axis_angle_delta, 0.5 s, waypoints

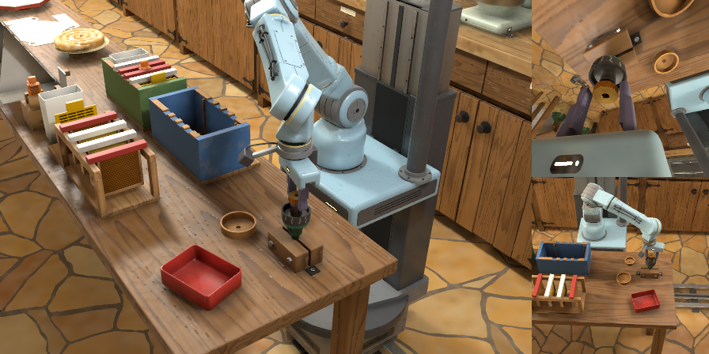R 462 333 967, -1 0 -100, -23 -97 1, 42. Base. Camera 1089 1165 1657, -47 -70 -53, -83 56 0

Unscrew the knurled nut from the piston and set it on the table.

position: -1.3 1.2 0.0; rotation: 0.00 -0.01 -1.00 57.8
base: 0.0 0.0 0.0
